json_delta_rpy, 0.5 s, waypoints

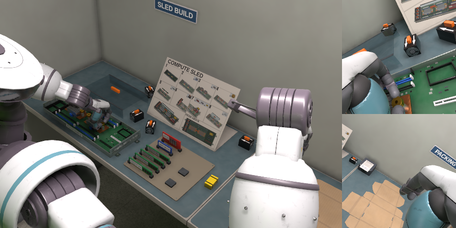R 429 -545 531, 0 0 -100, 100 0 0, 119, tips 21 -14 152, 30 130 154, 6 130 155. L 604 362 38, -1 1 -100, -96 -27 0, 6, tips 25 -38 132, 27 -75 135, 9 -54 91. Base. Camera -206 -756 1133, 60 52 -60, 67 -75 2

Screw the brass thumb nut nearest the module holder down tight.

{"right": {"position": {"x": -0.3, "y": -0.3, "z": 0.1}, "thumb": {"thumb_x": -0.1, "thumb_y": 0.1, "thumb_z": 0.0}, "index": {"index_x": 0.0, "index_y": -0.1, "index_z": 0.0}}, "left": {"position": {"x": 1.1, "y": -0.5, "z": 0.0}, "rotation": {"roll": -0.6, "pitch": 0.2, "yaw": -20.5}, "grip": 0.00, "thumb": {"thumb_x": 1.2, "thumb_y": -16.4, "thumb_z": -6.2}, "index": {"index_x": 3.1, "index_y": 17.1, "index_z": -8.1}, "middle": {"middle_x": 0.0, "middle_y": 0.2, "middle_z": -7.9}}}
